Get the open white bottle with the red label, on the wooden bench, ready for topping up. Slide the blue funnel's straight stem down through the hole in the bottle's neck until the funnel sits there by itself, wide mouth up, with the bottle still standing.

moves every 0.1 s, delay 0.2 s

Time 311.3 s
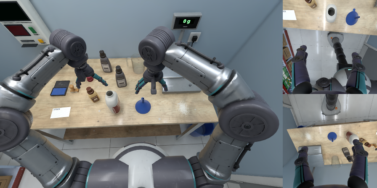C559 R510589311500600500400500495083t500450596i508549597m492549597e553561278 L456595320500600500600500504083t500550596i508451597m492451597e430566273

hold
R502506503501503502500t500504500i500496500m500496500
R506516507501507505500t500507500i500493500m500493500
R511529512502512508500t500510500i500490500m500490500
R514540516503517511500t500511500i500489500m500489500
R515547520502521515500t500509500i500489500m500489500
R516551522501524518500t500507500i500489500m500489500
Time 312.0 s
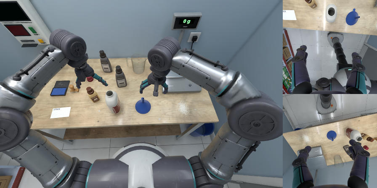C559 R513598315491600503401491509071t500458596i508541597m492541597e559562279 L456595320500600500600500504083t500550596i508451597m492451597e430566273

R517554523499527520500t500505500i500495500m500495500
R516555523498528521500t500505500i500496500m500496500
R514555523496528523500t500506500i500497500m500497500
R512553522493528526500t500508500i500489499m500489499
R510550521491528527500t500497500i500499500m500499500
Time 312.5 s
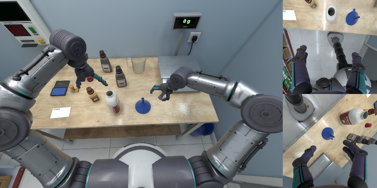C559 R521627327460591514426459554051t500468597i508530597m492530597e575571283 L456595320500600500600500504083t500550596i508451597m492451597e430566273

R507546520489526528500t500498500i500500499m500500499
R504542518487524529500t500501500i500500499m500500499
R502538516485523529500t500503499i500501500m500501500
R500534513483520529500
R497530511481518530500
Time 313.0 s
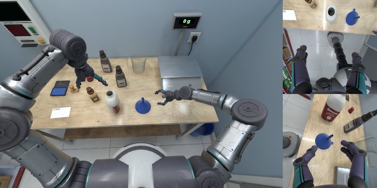C559 R525653338428564525487452587044t500470597i508526596m492526596e588596291 L456595320500600500600500504083t500550596i508451597m492451597e430566273

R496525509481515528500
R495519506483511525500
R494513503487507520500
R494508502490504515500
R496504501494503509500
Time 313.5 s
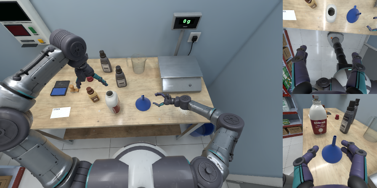C559 R523666344411532532530489595043t500472596i508527597m492527597e590625290 L456595320500600500600500504083t500550596i508451597m492451597e430566273

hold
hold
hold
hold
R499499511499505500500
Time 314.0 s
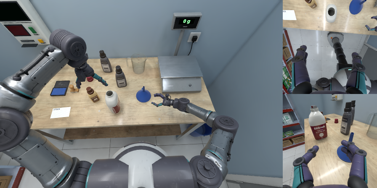C559 R522668344409524533534500594043t500472596i508527597m492527597e589631290 L456595320500600500600500504083t500550596i508451597m492451597e430566273

R498499524499511500500
R496500532500518499500
R494501533500523499500
R494503524500521499500
R495505513500516500500
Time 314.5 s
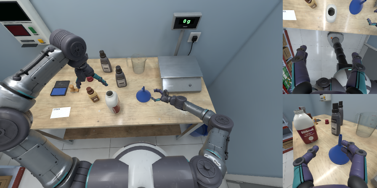C559 R520668356418525551553500585043t500472596i508527597m492527597e586633292 L456595320500600500600500504083t500550596i508451597m492451597e430566273

R497503505500509500500
hold
hold
hold
R495508504t500503500i500496500m500496500
R490518509t500505500i500495500m500495500
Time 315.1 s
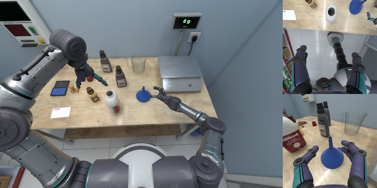C559 R519669361429526566568500573043t500472596i508527597m492527597e582640291 L456595320500600500600500504083t500550596i508451597m492451597e430566273

R485524515i500495500m500495500
R482528518500501500500t500505500i500495500m500495500
R482525517i500497500m500497500
R484519514t500508499i500494499m500494499
R488513511t500501500i500499500m500499500
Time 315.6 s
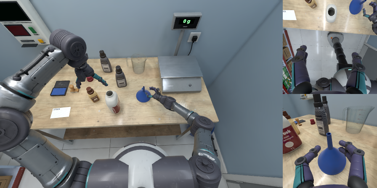C559 R513679367430526566569500573034t500477596i508522597m492522597e570646295 L456595320500600500600500504083t500550596i508451597m492451597e430566273

R492509508
hold
hold
hold
R500500500t500503500i500496500m500496500
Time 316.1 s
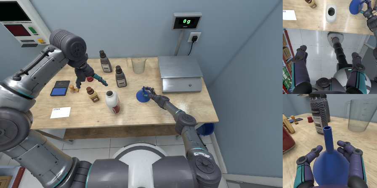C559 R507686372430526567569500572028t500480596i508520597m492520597e554647298 L456595320500600500600500504083t500550596i508451597m492451597e430566273

Rt500504500i500495500m500495500
Rt500504500i500495500m500495500
Rt500504500i500495500m500495500
Rt500504500i500495500m500495500
Rt500504500i500495500m500495500
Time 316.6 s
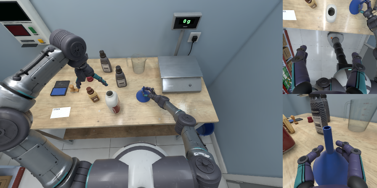C559 R507686372430526567569500572022t500483596i508516597m492516597e554647299 L456595320500600500600500504083t500550596i508451597m492451597e430566273

Rt500504500i500495500m500495500
Rt500499500i500494500m500499500
Rt500503499i500497499m500497499
Rt500509496i500494497m500493497
Rt500515494i500492496m500489496
Rt500515494i500491496m500489496
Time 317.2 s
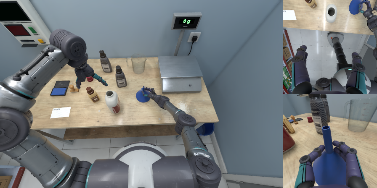C559 R507686372430526567569500572015t500484596i508510598m492512597e554647299 L456595320500600500600500504083t500550596i508451597m492451597e430566273

Ri500490496
hold
hold
R500487500 L501500502502506499500t500496500i500504500m500504500
R499474499502499499500 L502502505503513497500t500493500i500507500m500507500
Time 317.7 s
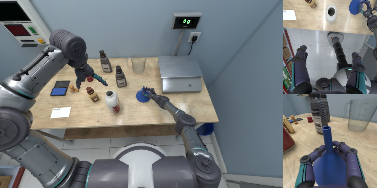C559 R507686372430526567569500572013t500487596i508510597m492511597e554647299 L456595320500600500600500504083t500550596i508451597m492451597e430566273

R498464498510497494500 L502503508505519495500t500490500i500510500m500510500
R496458497518495488500 L502504510507524495500t500489500i500510500m500510500
R494459495527494482500 L503505512509528495500t500490500i500511500m500511500
R493464494533493478500 L504506512510530495500t500492500i500511500m500511500
R492469494534493476500 L504507512511530496500t500494500i500511500m500511500e488513506
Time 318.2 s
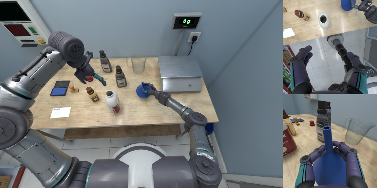C559 R506669371429522568564477574013t500487596i508510597m492511597e565643299 L458597325508599508596494471066t500539596i508462597m492462597e428568274

R491473494535494476500 L505507512512530496500t500495500i500511500m500511500
R491476494535495476500 L505507512513530497500t500495500i500510500m500510500
R491479493535496475500 L505507511514530498500t500494500i500505500m500505500
R491482493535498475500 L505506511515529499500t500492500i500504500m500504500
R490484493535499476500 L505507510516529500500t500494500i500501500m500501500
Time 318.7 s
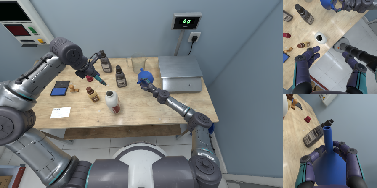C559 R501654368429509570530414541013t500487596i508510597m492511597e569642298 L460601332524595521564501423042t500530596i508477597m492477597e422574277

R490485493535500475500 L505508510517528501500t500490498i500511498m500511498
R490486492535501475500 L506508510518527501500t500499500i500501500m500501500e490515504
R489487492535502475500 L507508509518527502500t500496499i500502499m500502499
R489489492534503475500 L506508509519527503500t500501500i500496500m500496500
R489490492534504475500 L507509509520526504500
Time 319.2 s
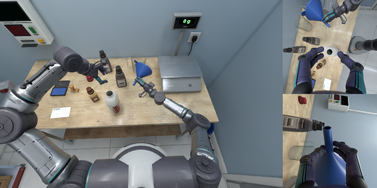C559 R496645364429495571484404477013t500487596i508510597m492511597e568644297 L464605338538586534516530406027t500521596i508483597m492483597e417581279

R488490492535505475500 L507509509521525504500
R487491491534507475500 L507509508522524505500
R487492491533508476500 L507509508522523505500
R488494492530508479500 L507509507520520505500
R490495492525507482500 L506507505517516505500
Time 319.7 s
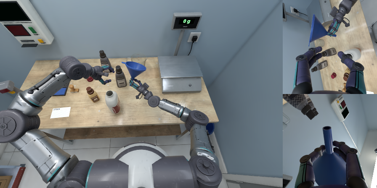C559 R489640360431482570442455432013t500487596i508510597m492511597e566641300 L468610343550574545471563428030t500521596i508480596m492480596e414588280

R492496494518506486500 L504505503513512504500
R493497495513504490500e495501501 L503504503510508503500
R496499497507502495500 L502502501505504501500
L501500500
L500500500500500500500
